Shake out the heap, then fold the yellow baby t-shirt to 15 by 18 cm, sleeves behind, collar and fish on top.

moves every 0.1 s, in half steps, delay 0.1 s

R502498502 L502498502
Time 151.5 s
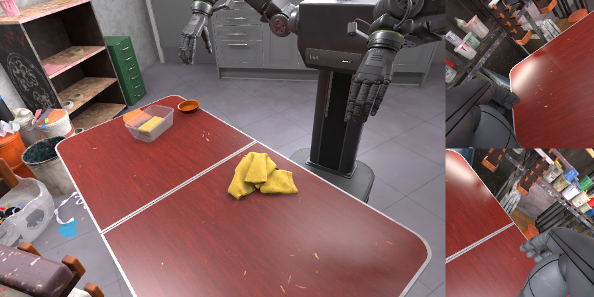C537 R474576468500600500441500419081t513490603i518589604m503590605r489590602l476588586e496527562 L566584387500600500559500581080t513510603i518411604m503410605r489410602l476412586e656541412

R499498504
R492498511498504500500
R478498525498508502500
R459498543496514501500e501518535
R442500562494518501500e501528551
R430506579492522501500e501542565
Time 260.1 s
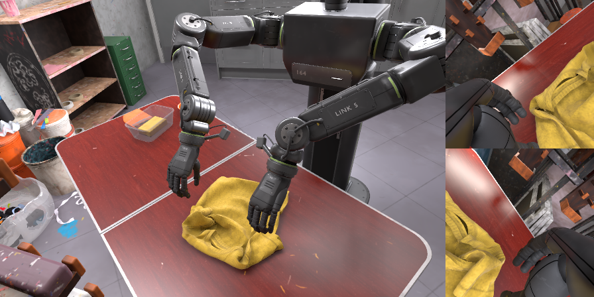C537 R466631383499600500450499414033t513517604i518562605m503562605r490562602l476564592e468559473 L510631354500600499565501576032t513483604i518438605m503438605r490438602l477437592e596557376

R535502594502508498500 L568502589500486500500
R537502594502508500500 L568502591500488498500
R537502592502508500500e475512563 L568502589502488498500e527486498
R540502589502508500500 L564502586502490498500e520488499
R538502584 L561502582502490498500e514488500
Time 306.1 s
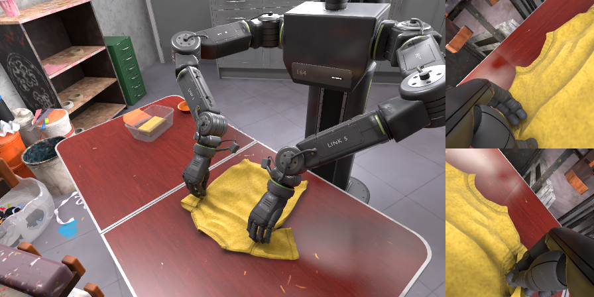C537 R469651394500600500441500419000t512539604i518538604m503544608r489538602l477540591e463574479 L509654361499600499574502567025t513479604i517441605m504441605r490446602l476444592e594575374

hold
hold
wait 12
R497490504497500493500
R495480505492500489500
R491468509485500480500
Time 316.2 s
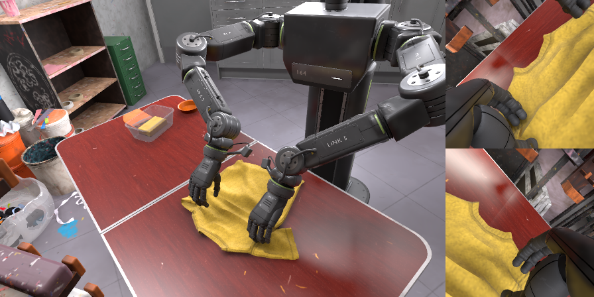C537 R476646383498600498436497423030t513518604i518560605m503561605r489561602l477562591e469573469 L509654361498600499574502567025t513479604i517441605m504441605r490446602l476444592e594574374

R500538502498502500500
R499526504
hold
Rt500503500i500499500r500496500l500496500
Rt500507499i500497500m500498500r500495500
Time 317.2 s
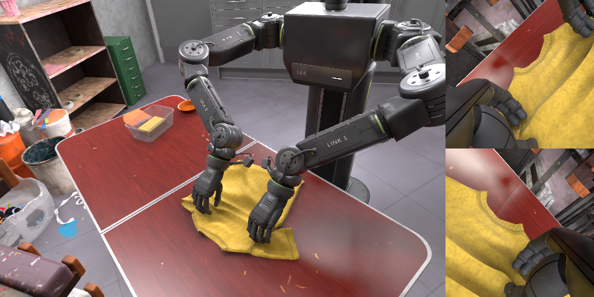C537 R477653383498600498435497424019t513526603i517557605m503559605r489555602l477557592e470578467 L509654361498600499574502567025t513479604i517441605m504441605r490446602l476444592e594574374

R500500502
R493500505r500498500l500498500
R486500512t500499500m500499500
R481500517500502500500l500499500
R477500519r500499500
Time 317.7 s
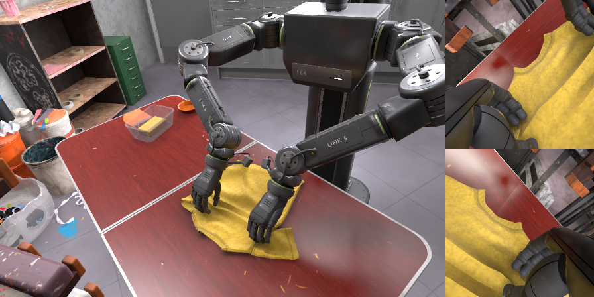C537 R475653384498600498435497424019t513524604i517556605m503557605r489552602l476553592e469578468 L509654361498600499574502567025t513479604i517441605m504441605r490446602l476444592e594574374

R477500519502502500500t500499500
R475500519502502500500
R477500521
R477500521500504500500
R477500521
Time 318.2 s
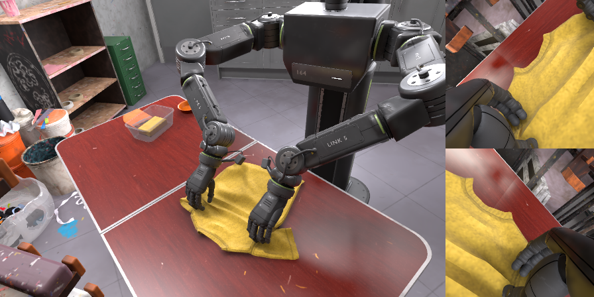C537 R471654388498600498434498425020t513523604i517556605m503556605r489551602l476553592e467578472 L509654361498600499574502567025t513479604i517441605m504441605r490446602l476444592e594574374

R477502521
R477502521500502500500
R477502521
R477502521500504500500
R476500523
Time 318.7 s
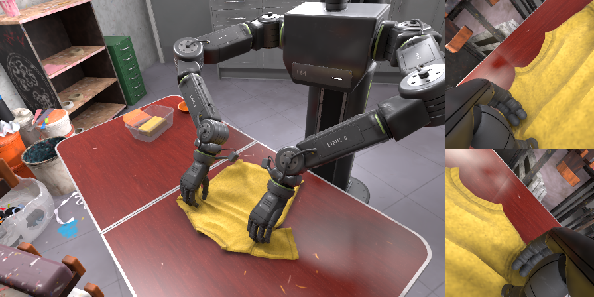C537 R466654391498600498433497426020t515523604i517556605m503556605r489551602l476553592e465578476 L509654361498600499574502567025t514479604i517441605m504441605r490446602l476444592e594574374

R474500523
R474500525502502502500
R474500525502504502500
R476502525
R478502525
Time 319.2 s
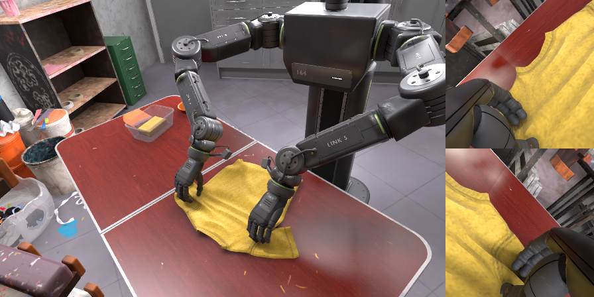C537 R462654396498600499431497428020t515524604i517556605m503556605r489551602l476553592e463578480 L509654361498600499574502567025t514479604i517441605m504441605r490446602l476444592e594574374

R478498523500502500500
R480498523500502500500
R478498523500504500500
R480500523
R480500523
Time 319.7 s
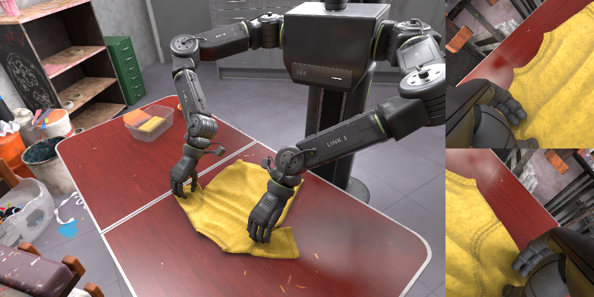C537 R457654400498600499430498429020t513524604i517556605m503556605r489551602l476553592e461578485 L509654361499600499574502567025t514479604i517441605m504441605r490446602l476444592e594574374

R480500523500502500500
R480502525500502500500
R480502525500504500500
R480502525
R485500518
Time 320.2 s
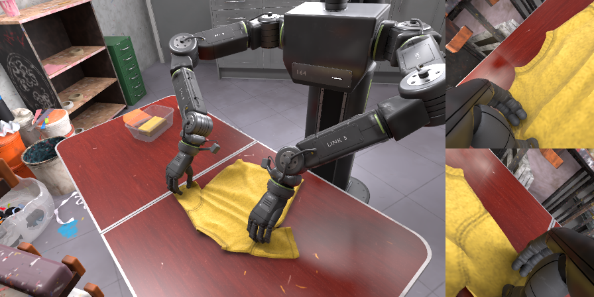C537 R454654405498600498429497430020t514524604i517556605m503556605r489551602l476553592e460578489 L509654361498600499574502567025t514479604i517441605m504441605r490446602l476444592e594574374

hold
hold
hold
hold
R500496502t498499500r500501500 L502486500500502498500
R500488502t498496500i501503500m500503500r500505500l500505501 L504470501500504498500t499502500i500499500m500499500r500497500l500497500
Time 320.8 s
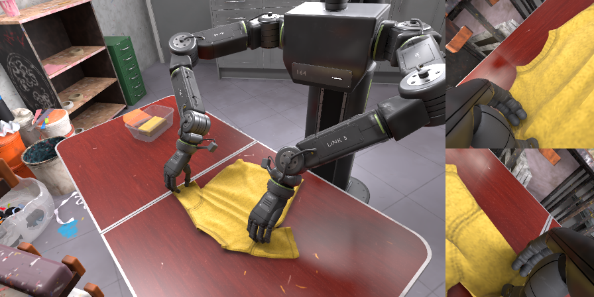C537 R452654406498600499428498431020t515524604i517556605m503556605r489551602l476553592e459578491 L509654361499600499574502567025t514479604i517441605m504441605r490446602l476444592e594574374

R500480502500498500500t498493500i501506500m500506500r500510500l500510501 L504452501502506498500t499503500i500498500m500498500r500493500l500494500
R502474502500498498500t499492500i500507500m500507500r500512500l500510500 L506440501502508498500t499503500m500498500r500492500l500493500
R502470502l501508499 L510440503502512498500m500498500r500495500
R500468502502496498500i500503500 L514446504500516498500
R500466502502496498500 L519452509500522500500
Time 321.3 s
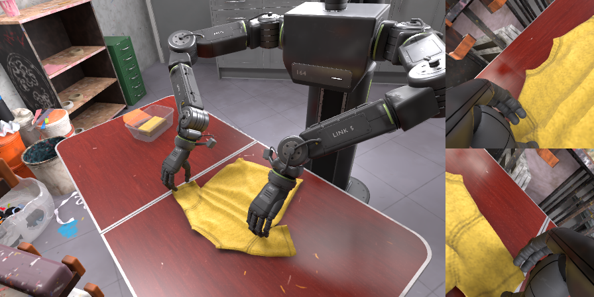C537 R452650407499600499429498430035t512516604i517563605m503563605r489563602l477564592e459576493 L509645361500600500578500563031t513482604i517439605m504439605r490438602l476437592e596569374

R497464504502494498500l500501500 L528454514500526500500e535462495
R497462506500492498500 L539456524500528500500e545462494
R497462508500488500500 L550458532500530500500
R495462509500486500500 L559462541502530500500
R492464511500484500500e497480518 L568464548502530500500
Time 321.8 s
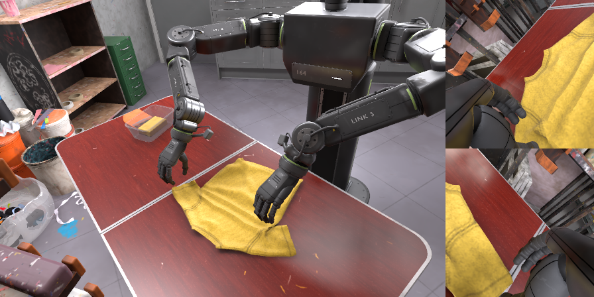C537 R451644407500600500432500426036t512515604i518564605m503563605r489564602l477566592e458573495 L516637365500600499587501549031t513483604i517439605m504438605r490438602l476437592e604562372

R488464514500484500500e497480520 L577468556502530498500
R488466516500484500500 L584472561500530498500
R487468518500484500500 L589478566500530498500
R485472518500484500500 L591482568502528498500
R485474518500486500500 L589486568502526498500
